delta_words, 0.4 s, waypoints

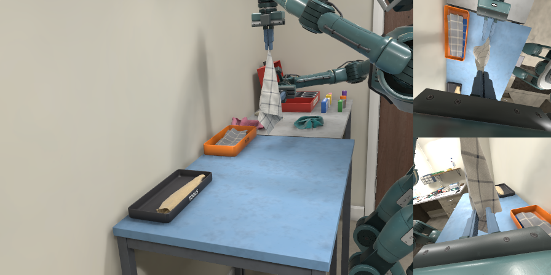R 255 308 1551, -38 13 -92, -92 1 38, 18. L 221 98 1482, 0 100 0, 91 0 -41, 2. Base. Camera 499, -2 28 96, 100 7 0

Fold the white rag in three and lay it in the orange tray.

R right 0 close 18 L right 0 tipaway 0 close 2 B500500500
